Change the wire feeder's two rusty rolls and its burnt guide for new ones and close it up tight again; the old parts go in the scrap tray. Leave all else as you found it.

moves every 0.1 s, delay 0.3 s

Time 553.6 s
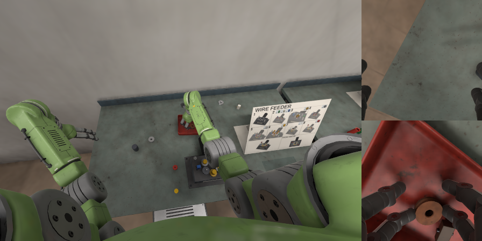C558 R509701367499600501578500562043t518474647i518533650m482533650r482485644e531625294 L377656312500600500579500561126t518574647i518426647m482426647r482574647e427614257 E492558

Rm500518499r500491498
Ri500498499m500517499r500490498
Rm500502498r500494502
Rm500495498r500498503
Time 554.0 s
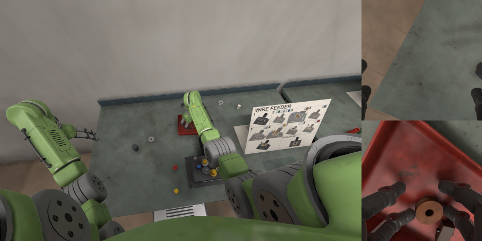C558 R509701367499600501578500562037t518474647i518527647m482539650r482481643e531625294 L377656312500600500579500561126t518574647i518426647m482426647r482574647e427614257 E492558

Rm500493498r500500503
Rm500495498r500502502
hold
hold
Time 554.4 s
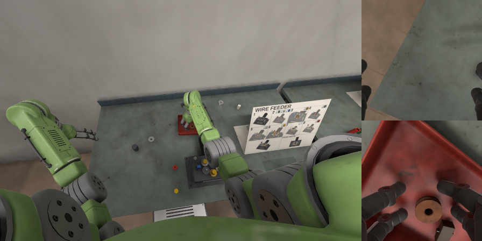C558 R509701367499600501578501562036t518474647i518526647m482545648r482474645e531625294 L377656312500600500579500561126t518574647i518426647m482426647r482574647e427614257 E492558

hold
R500490499
R499480500
R498471499
R495466497
R484472493
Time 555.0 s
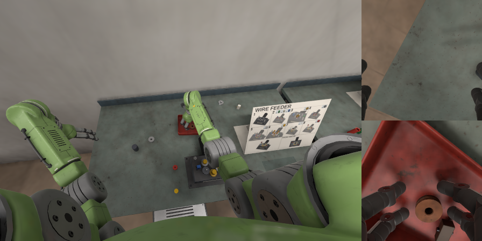C558 R509700367499600501578501562036t518474647i518526647m482541647r482476646e531625293 L377656312500600500579500561126t518574647i518426647m482426647r482574647e427614257 E492558

R472480489
R466488486
R464493485
R462497485
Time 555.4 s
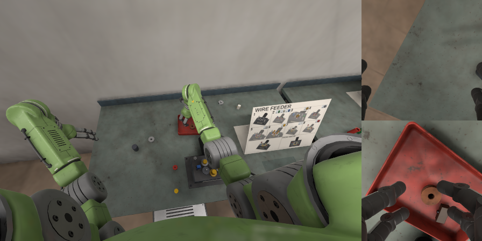C558 R506688366499600501578500562036t518474647i518526647m482541647r482476646e530622292 L377656312500600500579500561126t518574647i518426647m482426647r482574647e427614257 E492558

R461499486
R462501486
R463502486
R462503486
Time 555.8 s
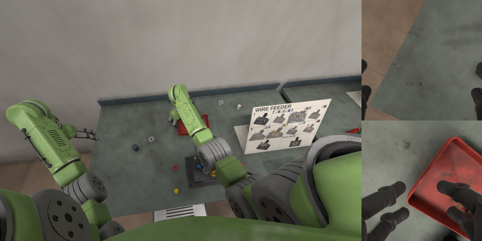C558 R490684360499600501578500562036t518474647i518526647m482541647r482476646e525622290 L377656312500600500579500561126t518574647i518426647m482426647r482574647e428614257 E492558

R461504486
R460505487
R460504488
R461503487
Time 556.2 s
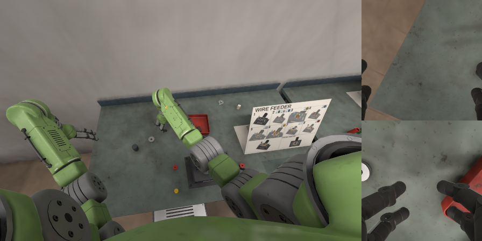C558 R473685354499600501578500562036t518474647i518526647m482541647r482476646e517621290 L377656312500600500579500561126t518574647i518426647m482426647r482574647e428614257 E492558

R464504486500500501500
R473512489
R482521493
R492523496500500501500
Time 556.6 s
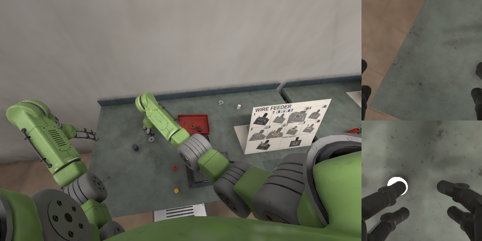C558 R455688349500600500578500562036t518474647i518526647m482541647r482476646e507618292 L377656312500600500579500561126t518574647i518426647m482426647r482574647e428614257 E492558

R499520497
R502512498
hold
hold
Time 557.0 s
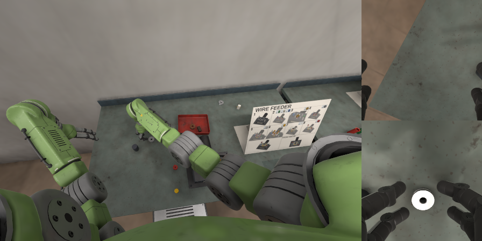C558 R446695346500600500578500562036t518474647i518526647m482541647r482476646e501616293 L378656312500600500579500561126t518574647i518426647m482426647r482574647e428614257 E492558

R501499499500500500500
R501499499
hold
hold
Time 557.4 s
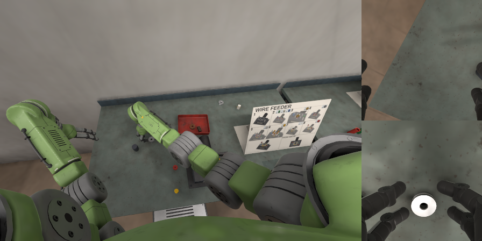C558 R446699345499600500578501562036t518474647i518526647m482541647r482476646e501617293 L378656312500600500579500561126t518574647i518426647m482426647r482574647e428614257 E492558

hold
Rt500480500i500518501m500490500r500493500
Rt500469500i500521502
Rt500478501i500521501m500492500
Rt500487501i500518500r500498500
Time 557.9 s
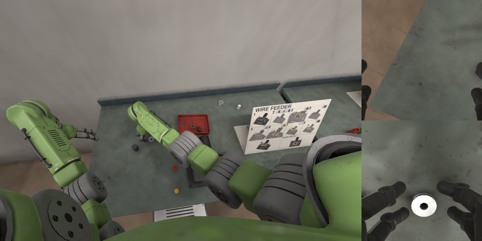C558 R446699345499600500578501562036t518474647i518526647m482541647r482476646e501617293 L378656312500600500579500561126t518574647i518426647m482426647r482574647e428614257 E492558

Rt500492501i500514499
Rt500491500i500512499
Rt500490499i500509499
Rt500490499i500507500
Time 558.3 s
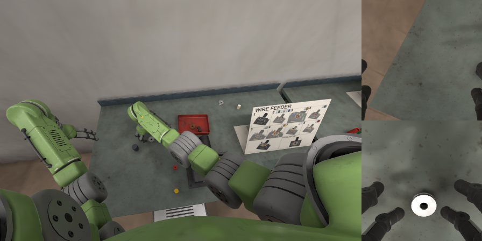C558 R446699345499600500578501562088t518446648i518550648m482532647r482469647e501617293 L377656312500600500579500561126t518574647i518426647m482426647r482574647e428614257 E492558

Rt500491499i500506500
Rt500492498i500506500
Ri500507499
Rt500497499
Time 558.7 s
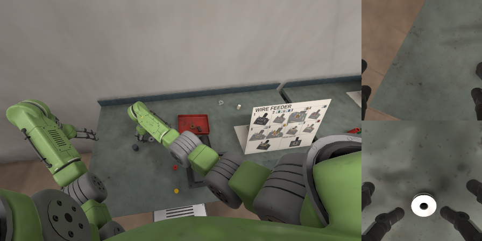C558 R446699345499600500578501562114t518433648i518563648m482531647r482469647e501617293 L378656312500600500579500561126t518574647i518426647m482426647r482574647e428614257 E492558

hold
R503501499
R504503499t500501500
R504504499
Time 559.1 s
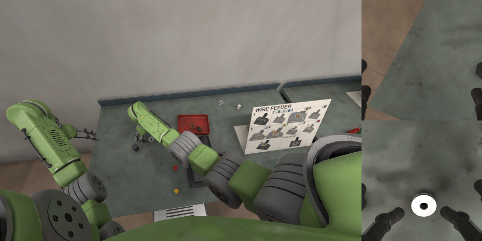C558 R446699345499600500578501562126t518425646i518572647m482531647r482469647e501617293 L378656312500600500579500561126t518574647i518426647m482426647r482574647e428614257 E492558

R503504499
R502504499
R502503498
R502502498
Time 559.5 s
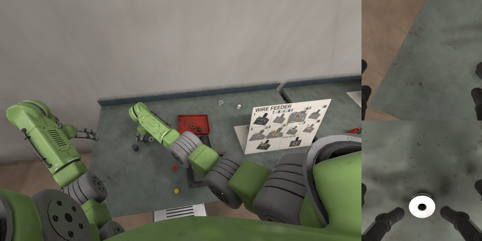C558 R447700345499600500578501562126t518426646i518572647m482531647r482469647e501618293 L378656312500600500579500561126t518574647i518426647m482426647r482574647e428614257 E492558

R501501499
R501500500
R501500500
R502501499
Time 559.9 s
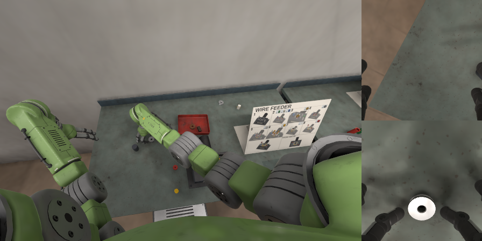C558 R447702345499600500578501562126t518426646i518572647m482531647r482469647e501618293 L378656312500600500579500561126t518574647i518426647m482426647r482574647e428614257 E492558

R502501499
R501501499
R501501499
R501501499
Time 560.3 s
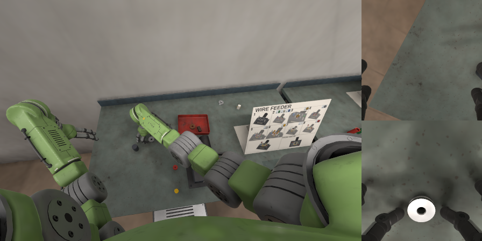C558 R447703345499600500578501562126t518426646i518572647m482531647r482469647e501618293 L378656312500600500579500561126t518574647i518426647m482426647r482574647e428614257 E492558

hold
R501500500
R501501499
R502501499
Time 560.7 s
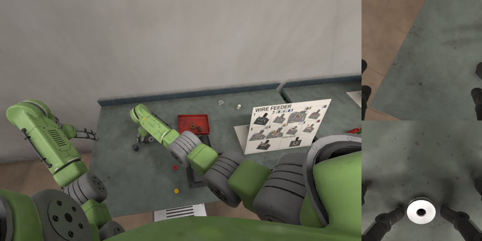C558 R447703345499600500579501562126t518426646i518572647m482531647r482469647e501618294 L378656312500600500579500561126t518574647i518426647m482426647r482574647e428614257 E492558

R501499499
R502499499
hold
hold
hold
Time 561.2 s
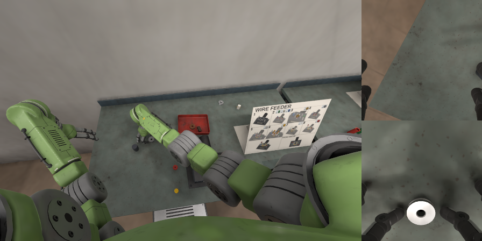C558 R447703346499600500578501562126t518426646i518572647m482531647r482469646e500618294 L377656312500600500579500561126t518574647i518426647m482426647r482574647e428614257 E492558

hold
R501499498m500499500r500503500
Rm500495500
Rm500490500
Rm500489500
Rm500494500
Rm500498500
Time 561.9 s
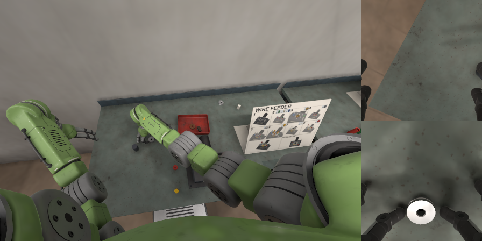C558 R447703345499600500578501562126t518426646i518572647m482530647r482471646e501618294 L377656312500600500579500561126t518574647i518426647m482426647r482574647e428614257 E492558

Rm500503499r500501500
Rm500506499r500502500
Rm500509499r500503500
Rm500504500r500503500
Rm500500501
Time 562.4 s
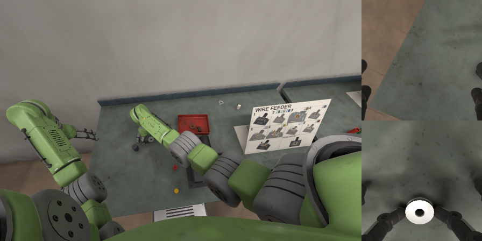C558 R447703345499600500578501562126t518426646i518572647m482523647r482471647e501618294 L377656312500600500579500561126t518574647i518426647m482426647r482574647e428614257 E492558

Rm500497501
Rr500499500
Rm500499500r500512500
Rm500496500r500516497
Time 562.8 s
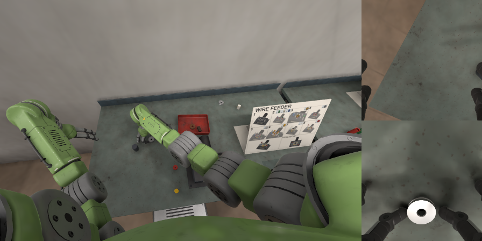C558 R447703345499600500578501562126t518426646i518572647m482528647r482474647e501618294 L378656312500600500579500561126t518574647i518426647m482426647r482574647e428614257 E492558

Rm500488500r500512497
Rm500487500r500514498
Rr500519492
Rr500520492
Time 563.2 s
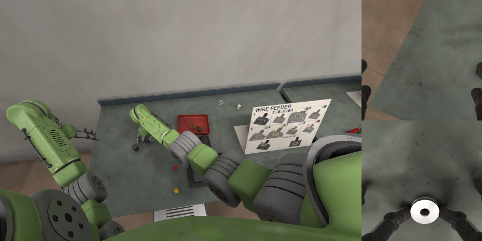C558 R447703345499600500578501562126t518426646i518572647m482528647r482480647e501618294 L378656312500600500579500561126t518574647i518426647m482426647r482574647e428614257 E492558

Rt500499500
Rm500486498r500517493
hold
hold
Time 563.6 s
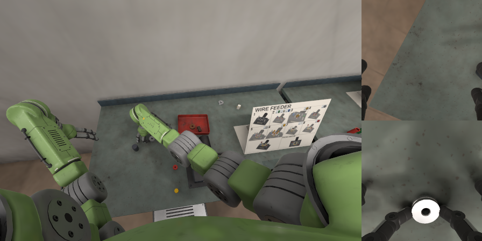C558 R447703346499600500579500562126t518426646i518572647m482529649r482482647e500618294 L377656312500600500579500561126t518574647i518426647m482426647r482574647e428614257 E492558

Rt500513501i500496500m500491497r500499500
R502501499t500521501i500490500
Rt500522500i500489500
R502500499t500518499i500489499m500495498r500502499
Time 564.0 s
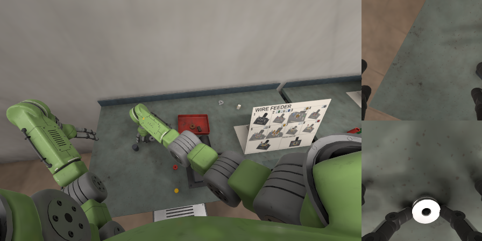C558 R447703346500600500579500562126t518425646i518572647m482529650r482482646e500618294 L377656312500600500579500561126t518574647i518426647m482426647r482574647e428614257 E492558

R503499500t500516499i500489499r500502499
R505499501t500513500i500489500m500497499
Rt500512500i500487500r500502499
Rt500505500i500487500
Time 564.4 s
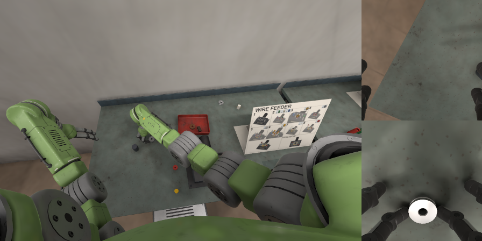C558 R448703345500600500578500562089t518452647i518558647m482525648r482476647e501618294 L377656312500600500579500561126t518574647i518426647m482426647r482574647e428614257 E492558

R502499500t500505500i500488500r500502499
Rt500503500i500488500m500498499r500501499
Ri500491500m500507499r500492499
Rm500508499r500491500
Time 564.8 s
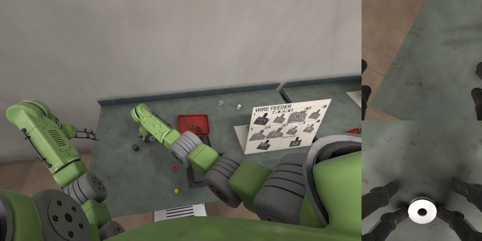C558 R448703346499600500578501562062t518465646i518543646m482525647r482475647e501618294 L378656312500600500579500561126t518574647i518426647m482426647r482574647e428614257 E492558

hold
Rm500503500r500498500
Rt500503500i500498500m500497500r500503500
Rt500505500i500495500m500495500r500505500
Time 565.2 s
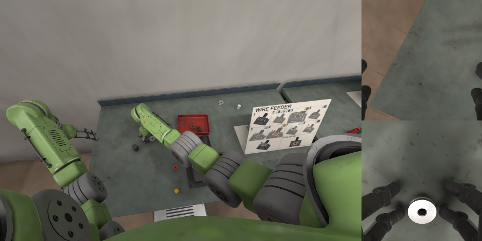C558 R449703346499600500578501562049t518468647i518533646m482531646r482468647e501618294 L377656312500600500579500561126t518574647i518426647m482426647r482574647e428614257 E492558

Rt500505500r500505500
Rt500505500i500495500m500495500r500505500
Rt500505500i500495500m500495500r500505500
Rt500505500i500495500m500495500r500505500
Rt500505500i500495500m500495500r500505500
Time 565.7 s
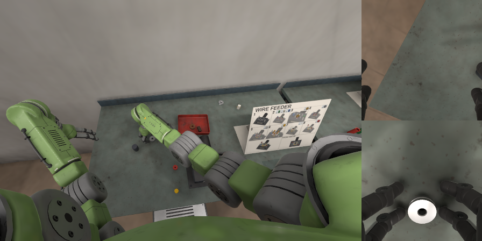C558 R449703346499600500578501562041t518472647i518529646m482529646r482471647e501618294 L377656312500600500579500561126t518574647i518426647m482426647r482574647e428614257 E492558

Rt500505500i500495500m500501500r500500499
Rt500505500i500495500m500501500r500500499
Rt500505500i500495500
Rt500505500i500495500r500499500
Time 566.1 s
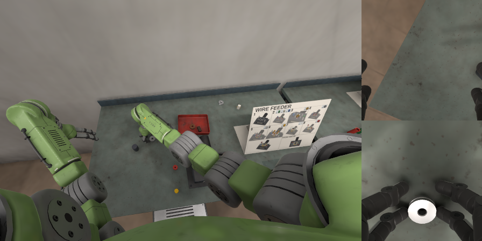C558 R449703346499600500578501562029t518479647i518523646m482525647r482475647e501618294 L377656312500600500579500561126t518574647i518426647m482426647r482574647e428614257 E492558

Rt500505500i500495500
Rt500505500i500495500
Rt500505500i500495500
Rt500505500i500495500
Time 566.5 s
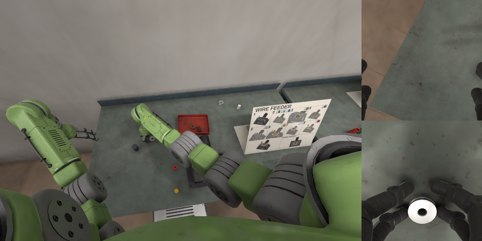C558 R449703346499600500578501562017t518485647i518517646m482526647r482474646e501618294 L378656312500600500579500561126t518574647i518426647m482426647r482574647e428614257 E492558

Rt500505500i500495500
Rt500505500i500495500
Rt500503500i500495500
Rt500501500i500497500m500499500
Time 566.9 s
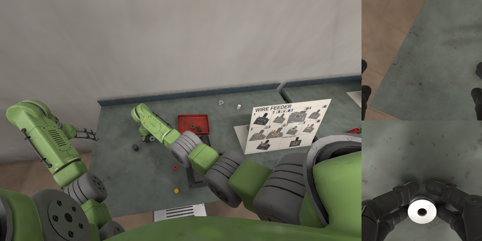C558 R449703346499600500578501562004t518491647i518512647m482526647r482474646e501618294 L377656312500600500579500561126t518574647i518426647m482426647r482574647e428614257 E492558

Rt500504498i500494497m500493498r500506499
Rt500501499i500496499m500497499r500502500
Ri500498500m500499500r500500501
Rt500504498i500494497m500495499r500505499
Rt500507497i500490495m500491497r500509497
Rm500491498r500508498
Ri500491496
Rm500492498
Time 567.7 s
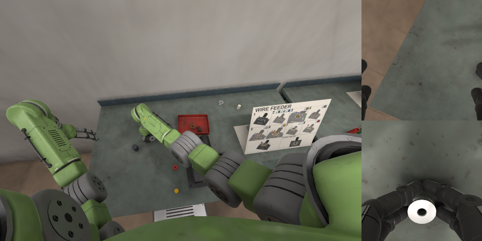C558 R449703346499600500578501562000t518495646i518507646m482524646r482475646e501618294 L377656312500600500579500561126t518574647i518426647m482426647r482574647e428614257 E492558

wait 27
Rt500508497i500489495m500490497r500510497
Rt500513494i500481491m500482494r500518494
Rt500517491i500476487m500476491r500524491
Ri500476486m500476491r500524491
Ri500476486
R501498499
R501497499
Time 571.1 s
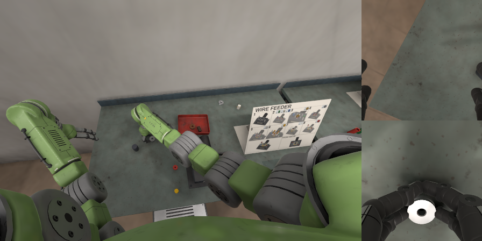C558 R449703346499600500578501562000t518496646i518506646m482523646r482476646e501618294 L378656312500600500579500561126t518574647i518426647m482426647r482574647e428614257 E492558

R501496499
R501496499
R501495498
hold
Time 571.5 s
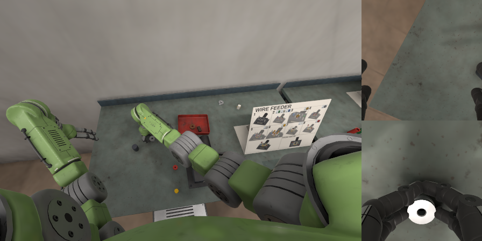C558 R448703346499600500578501562000t518496646i518506646m482523646r482476646e501618294 L378656312500600500579500561126t518574647i518426647m482426647r482574647e428614257 E492558

hold
hold
Rt500509495i500484492
Rt500495498i500504499m500485495r500515495
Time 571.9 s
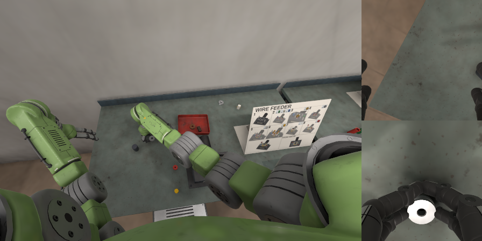C558 R448702346499600500578501562000t518496646i518506646m482523646r482476646e502618293 L377656312500600500579500561126t518574647i518426647m482426647r482574647e428614257 E492558

Rt500490502i500506501
Rt500485504i500510503
Rt500485504i500510503
Rt500484503i500510503
Rt500484502i500510502m500490497r500510497
Rt500484501i500510502
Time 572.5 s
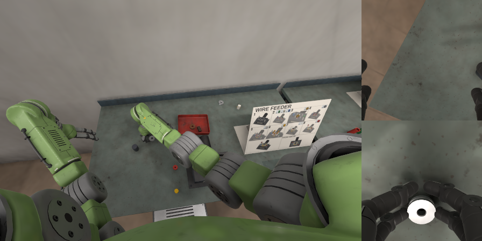C558 R448702346499600500578501562010t518486648i518512647m482523646r482476646e502618293 L378656312500600500579500561126t518574647i518426647m482426647r482574647e428614257 E492558

Rt500484500i500510501r500511497
Rt500484499i500510501
hold
hold
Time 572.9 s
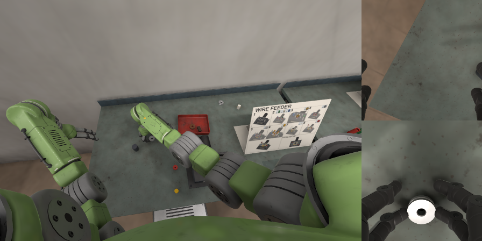C558 R448702346499600500578501562042t518466651i518524650m482523646r482475646e502618293 L378656312500600500579500561126t518574647i518426647m482426647r482574647e428614257 E492558

R501492499t500483498i500522499
R501484499i500522499
R502476499t500486498i500522498
R505472497t500489498i500520496
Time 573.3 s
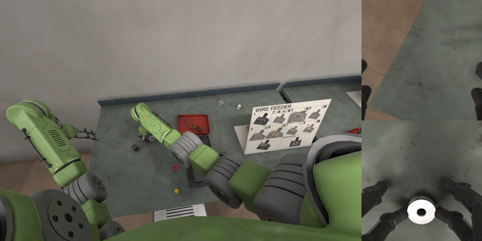C558 R448702346499600500578501562067t518450650i518533651m482523646r482475646e502618293 L378656312500600500579500561126t518574647i518426647m482426647r482574647e428614257 E492558

R512474495t500490498i500516497
R521479492i500513497
R526482491
R527482490
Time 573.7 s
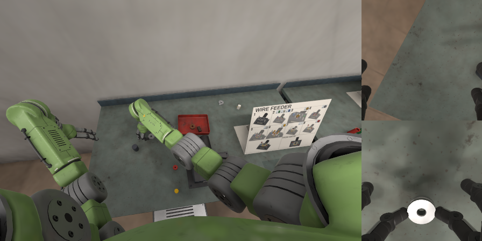C558 R449693346499600500578501562111t518432648i518559650m482523646r482475646e504618291 L378656312500600500579500561126t518574647i518426647m482426647r482574647e428614257 E492558

R526482490
R526482490
R526482490
R527481490
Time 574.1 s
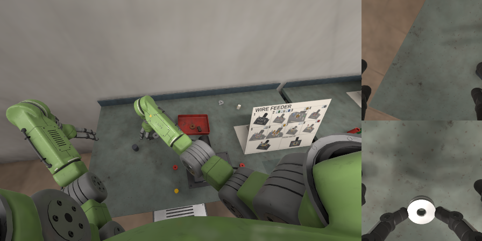C558 R458684343498600501578501562126t518425646i518571647m482523646r482475646e512621286 L377656312500600500579500561126t518574647i518426647m482426647r482574647e428614257 E492558

R526480490
R525480491
R521485493
R515491494
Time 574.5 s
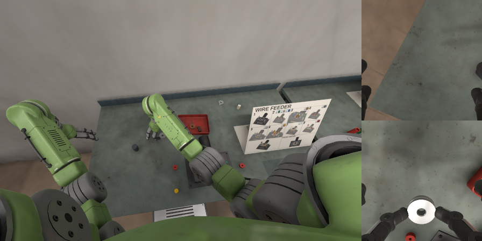C558 R469676339498600500578501562126t518425646i518572647m482523646r482475646e520622280 L377656312500600500579500561126t518574647i518426647m482426647r482574647e428614257 E492558

R508495497
R504498499
hold
hold
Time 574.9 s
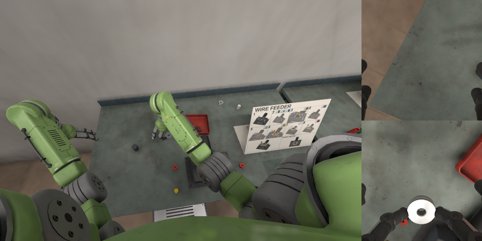C558 R477670336499600500578501562126t518425646i518572647m482523646r482475646e525621276 L377656312500600500579500561126t518574647i518426647m482426647r482574647e427614257 E492558

hold
B495495500
B486488500
B476479501
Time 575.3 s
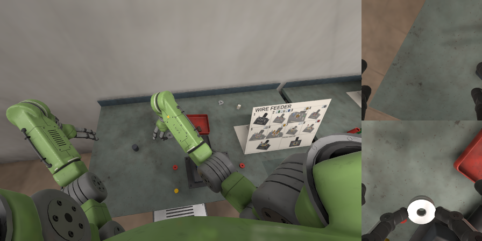C558 R478670336499600500578501562126t518425646i518572647m482523646r482475646e525621276 L377656312500600500579500561126t518574647i518426647m482426647r482574647e428614257 E492558

R505497495 B467472501
R505497495501500501500 B460465501
B455461501
B453458501
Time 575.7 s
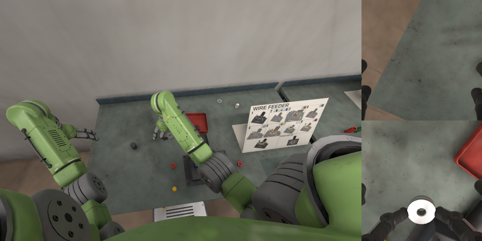C559 R480670334500600499578501562126t518425646i518572647m482523646r482475646e528620273 L379656311500600500579500561126t518574647i518426647m482426647r482574647e431614254 E492558

B452458501
B455461501
B459465501
B465470501
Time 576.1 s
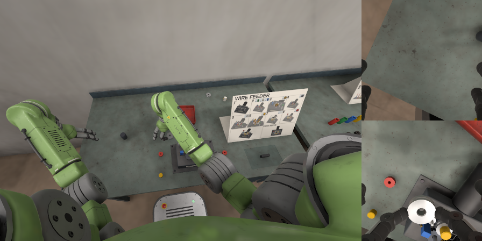C558 R478669336499600500578501562126t518425646i518572647m482523646r482475646e525621276 L378655312500600501579500561126t518574647i518426647m482426647r482574647e427614257 E492558

B473477501
B483484500
R498500501 B493493500
hold
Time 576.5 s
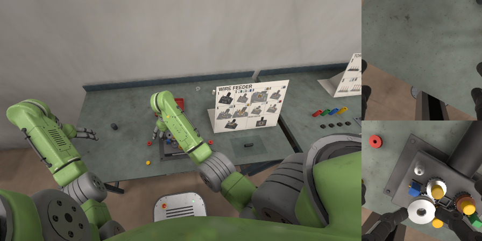C558 R478670336499600500578501562126t518425646i518572647m482523646r482475646e524621277 L377655313499600501579500561126t518574647i518426647m482426647r482574647e426614258 E492558

hold
hold
hold
hold
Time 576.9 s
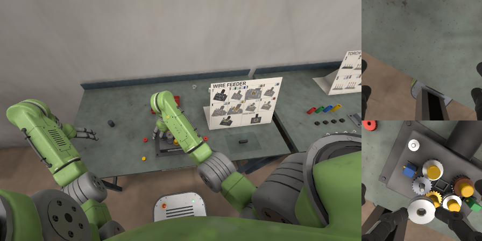C558 R477669336498600501578501562126t518425646i518572647m482523646r482475646e523621277 L377655313499600501579500561126t518574647i518426647m482426647r482574647e426614259 E492558

hold
hold
hold
hold
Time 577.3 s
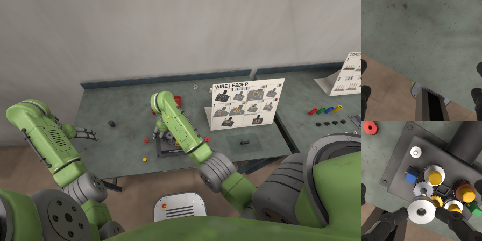C558 R479670335499600500578501562126t518425646i518572647m482523646r482475646e526621275 L378656312500600500579500561126t518574647i518426647m482426647r482574647e428614256 E492558

R500505501
R501510500
R502514499
R502516499
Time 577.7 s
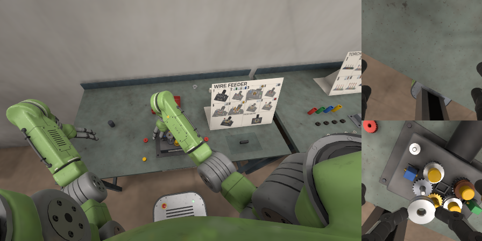C558 R478670336499600500578501562126t518425646i518572647m482523646r482475646e525621276 L377656312500600500579500561126t518574647i518426647m482426647r482574647e427614257 E492558

R502515499
R501512500
R500506500
hold
